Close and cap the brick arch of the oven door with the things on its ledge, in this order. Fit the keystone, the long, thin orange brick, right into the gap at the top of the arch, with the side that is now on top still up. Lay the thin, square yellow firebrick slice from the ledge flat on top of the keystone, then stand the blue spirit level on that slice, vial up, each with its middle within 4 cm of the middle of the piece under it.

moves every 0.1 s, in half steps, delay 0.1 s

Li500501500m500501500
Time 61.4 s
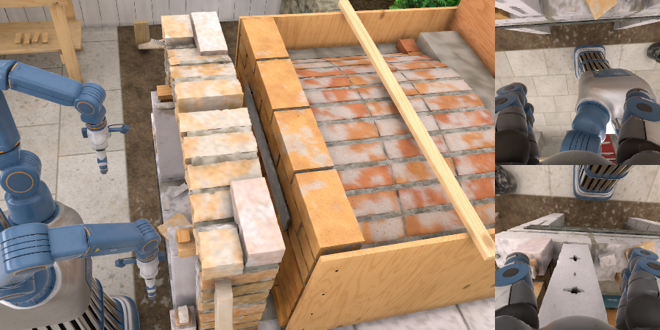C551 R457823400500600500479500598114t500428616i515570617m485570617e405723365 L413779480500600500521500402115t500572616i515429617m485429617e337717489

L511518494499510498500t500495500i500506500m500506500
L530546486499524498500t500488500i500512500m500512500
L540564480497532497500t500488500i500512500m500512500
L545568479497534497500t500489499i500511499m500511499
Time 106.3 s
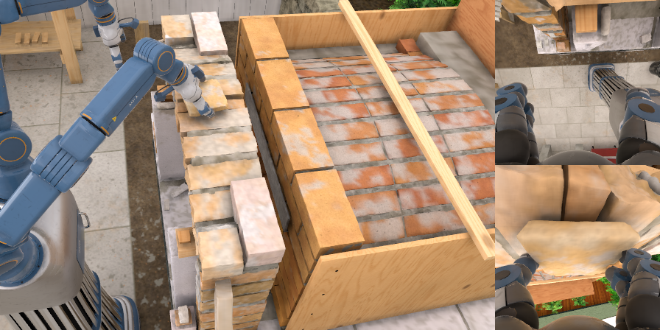C551 R490710476547581535463482591089t500442616i515558618m485549618e419696400 L421731542516599503521500402115t500572615i515430617m485430617e348682496

R493508498
R496502498t500520500i500483500m499482497
Rt500507501i500494501m500494500
Rt500499500i500501500m500501500
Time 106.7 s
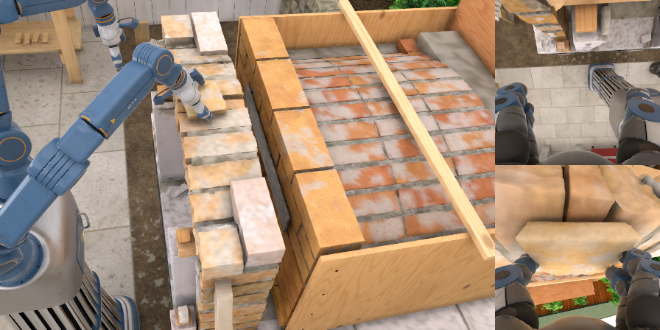C551 R489712475547581535463482591089t500442616i515558618m485549618e419696399 L421731542516599504521500402115t500572615i515430617m485430617e348682496

Rt500499500m500502500
Rt500498500i500501500m499503500
Rt500498501i500502501m500504500
Rt500494501i500506501m500508500
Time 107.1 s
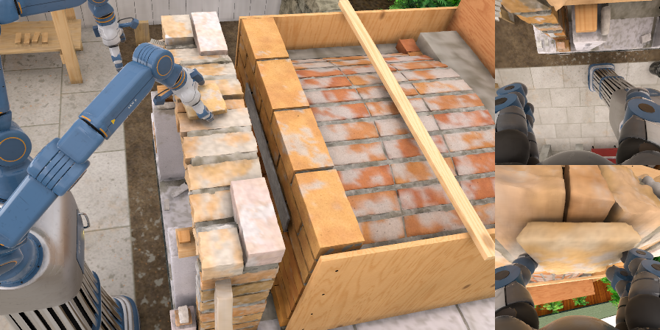C551 R489711475547581535463482591093t500439616i515560618m485550618e419696399 L420731542516599504521500402115t500572615i515430617m485430617e348682496

Rt500489499i500508500m500518499
Rt500492500i500507500m500517499
Ri500505499m500514499
Rt500497499
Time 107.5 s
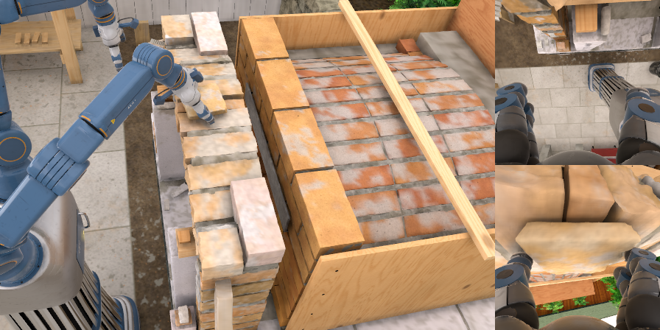C551 R489711475547581535463482591114t500430616i515569618m485568618e419696399 L420731542516599504521500402115t500572615i515430617m485430617e348682496

hold
Ri500501500
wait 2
R482482491e495494488 L510516474499512493500t500495501i500506500m500506500
R464466481 L522532448500524484500t500488500i500511500m500511500
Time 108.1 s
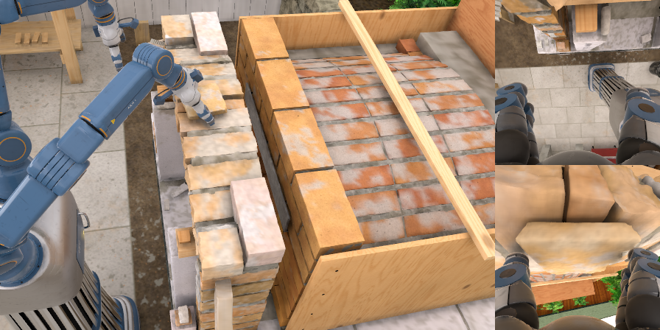C551 R489711475547581535463482591114t500428615i515571617m485571617e419695398 L421732541516599503520500402115t500572616i515430617m485430617e347681496

R450464474 L525536438500528482500t500488500i500512500m500512500
R440468471 L523536437499528480500t500490499i500511499m500510499
R425480468 L525538438498528481500t500490499i500510499m500510499
R412494466 L526538443499528483500t500489500i500511500m500511500
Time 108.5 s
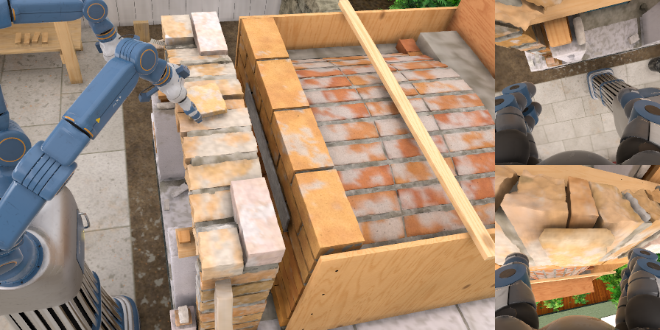C551 R477704469547581536463482591114t500428615i515571617m485571618e411688388 L427740528530595498499498400094t500559616i515443618m485443618e342681492

R411502461 L526538443499530483500t500488500i500512500m500512500
R416504455 L526536440499528480500t500488500i500512500m500512500
R432510442 L526536440499528480500t500498500i500502500m500502500
R450518430 L524538441498528481500t500490499i500508499m500508499
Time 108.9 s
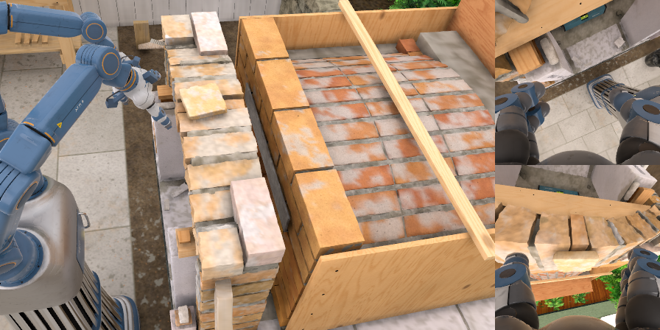C551 R457705458548580536463482591114t500428615i515571617m485571618e396681373 L433750513543590489474500403069t500546616i515456617m485455617e341681492

R473526419 L527538442499528483500t500497500i500504500m500504500
R489532411 L528538443500528482500t500493499i500505499m500505499
R495536406 L527538442498528481500t500485497i500513498m500513498
R497536404 L526538440498528481500t500496500i500503500m500503500
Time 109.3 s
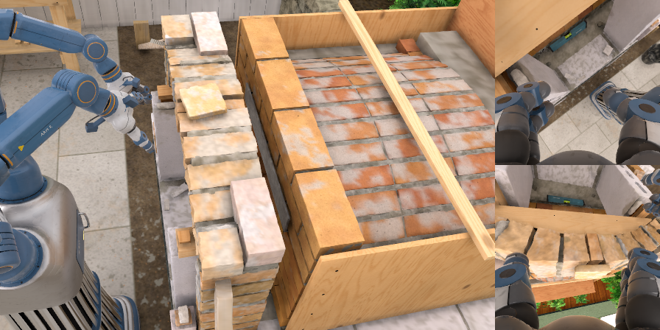C551 R453712439547580536463482591114t500428615i515571617m485571618e379680360 L439759500551583478454504411057t500540615i515461617m485460617e344681494

R497536404 L527538442500528482500t500502501i500499501m500499501
R498536403 L526538443500528482500t500507501
R498538403 L526538443498528481500
R500538405 L527538442498530481500m500498500
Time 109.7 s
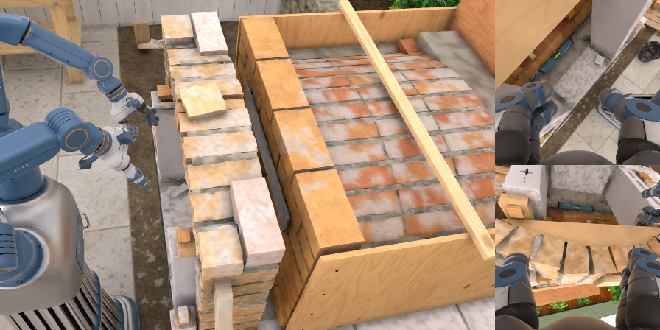C551 R452719420547580536462482591114t500428615i515571617m485571618e364681353 L445766489555577468439510421057t500540616i515461617m485461617e352682498

R500536405 L527538442499530483500
R498536403 L527534444499526483500
R497538404 L516520466500516487500
R497534412
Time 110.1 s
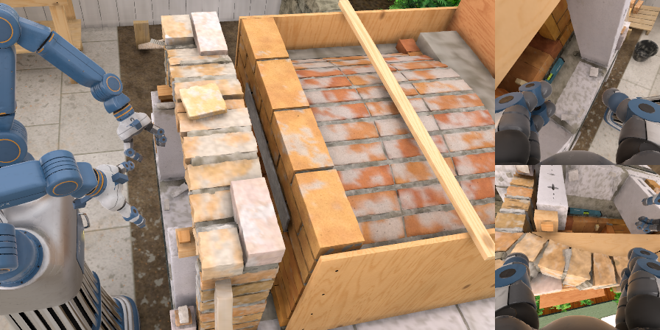C551 R452729396547581536462482591114t500428615i515571617m485571618e354684349 L451774477557569455426519435060t500542616i515460618m485460617e362685501

R497520446 L497498500
R496506483
hold
hold
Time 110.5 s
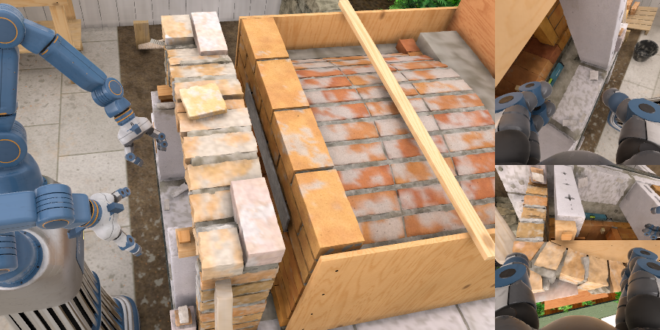C551 R451732389547581536462482591114t500428615i515571617m485571618e352685348 L450774476557569455426519435060t500542616i515460618m485460617e362685501

hold
hold
R499498496
L499498498
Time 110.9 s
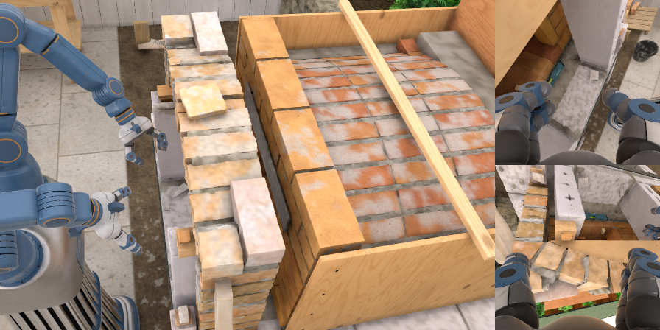C551 R452732389547581535463482591114t500428615i515571617m485571618e352685348 L450774476557569455426519435060t500542616i515460618m485459617e362685501

hold
hold
hold
hold
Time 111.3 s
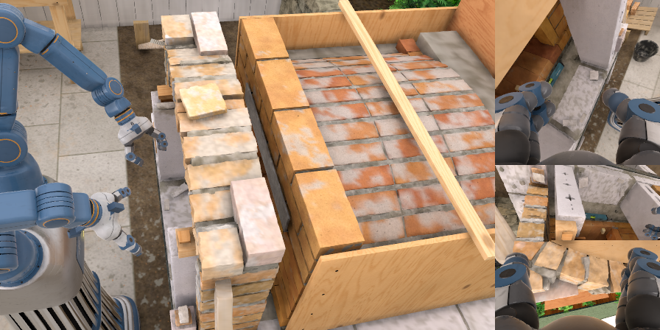C551 R452732389547581535463482591114t500428615i515571617m485571618e352685348 L451774476557569455426519435060t500542616i515460618m485459617e362684501

R499502498 L499502498
R500510500e498508504 L499508498e501510502
R500518500e498518504 L500518500e498520501
R498528501e498530501 L500528500e500530500
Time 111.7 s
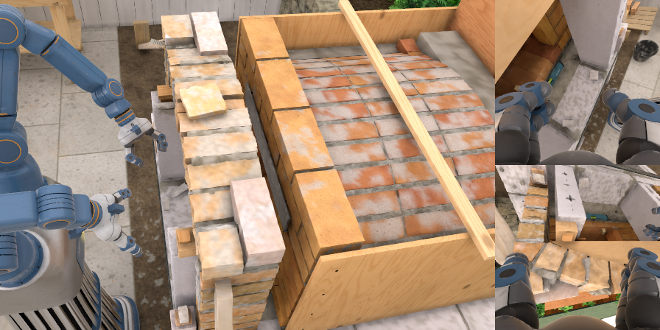C551 R452734389547581535463482591114t500428615i515571617m485571618e352687348 L450776476557569455426519435060t500542616i515460618m485459617e362687501

R498534501e499538498 L500536500e500536500
R500544500e500540500 L499544498e503542500
R500552500e500540500 L499550498e508544504
R500546500e500540500 L500546500e505542503
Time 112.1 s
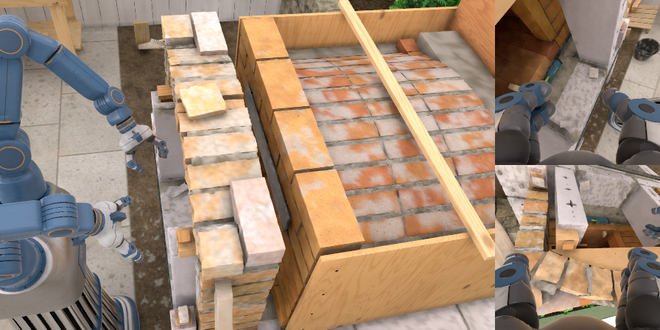C551 R452744389547581535463482591114t500428615i515571617m485571618e352695348 L450786476557569455426519435060t500542616i515460618m485459617e363695501

R500538500e500540500 L498540501e500540500
R500538500e500540500 L498538501e500540500
R497540500e500540500 L499540498e501540502
R499538498e499540498 L500538500e500540500
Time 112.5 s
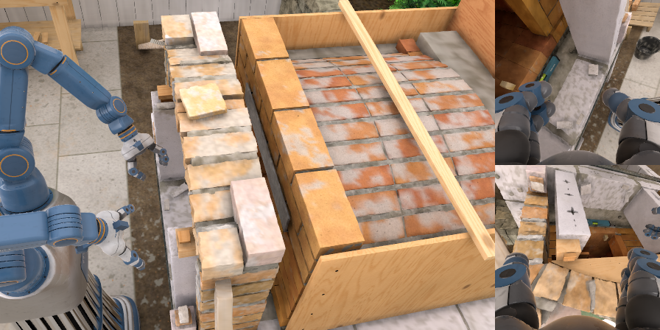C551 R452753389547581535463482591114t500428615i515571617m485571618e352704348 L450795476557569455426519435060t500542616i515460618m485459617e363704502

R500538500e500540500 L500540500e502540499
R500538500e500540500 L500538500e500540500
R500540500e500540500 L500540500e500540500
R500538500e500540500 L498538501e499540498
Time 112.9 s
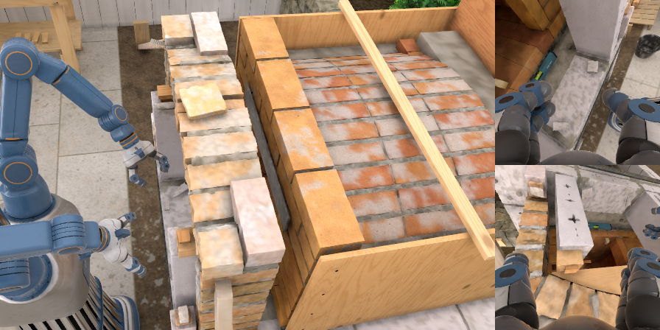C551 R452763389547581535463482591114t500428615i515571617m485571618e352713348 L451805476557569455426519435060t500542616i515460618m485459617e363713502

R500540500e500540500 L499540498e500540500
R499540498e500540500 L499542498e501540502
R497538500e497540500 L500538500e500540500
R498538501e498540501 L500538500e500540500
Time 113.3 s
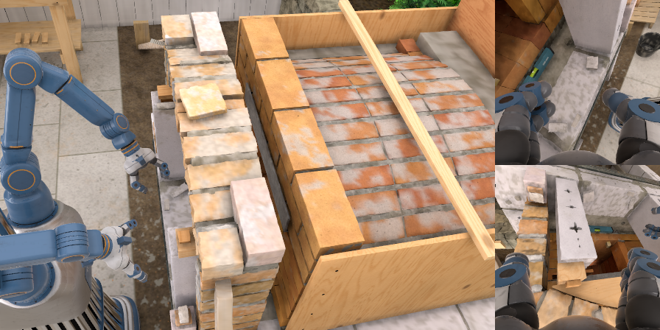C551 R452770389547581535463482591114t500428615i515571617m485571618e352722348 L450813476557569455426519435060t500542616i515460618m485459617e363722502

R500538500e500540500 L498538501e500540500
R500538500e500540500 L498538501e500540500
R500540500e500540500 L500538500e500540500
R500540500e500540500 L500538500e500540500
